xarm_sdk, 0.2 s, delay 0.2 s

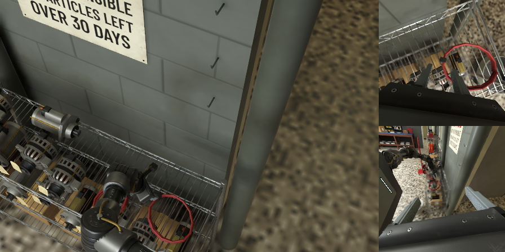R 367 -93 568, 16 91 -38, 96 -5 28, 110. L 419 659 91, 35 -19 -92, -57 -82 -5, 46. Camera -183 253 1620, 51 22 -83, 43 -90 3
right.set_servo_cartesian([367.2, -93.4, 568.2, 143.9, -61.8, 119.6])
right.set_gripper_position(850)
left.set_servo_cartesian([418.5, 658.5, 90.7, -176.8, -23.3, -36.3])
left.set_gripper_position(359)

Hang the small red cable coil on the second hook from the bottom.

right.set_servo_cartesian([367.0, -93.8, 568.1, 143.9, -61.8, 119.6])
left.set_servo_cartesian([417.9, 655.6, 86.2, -176.7, -23.1, -36.6])
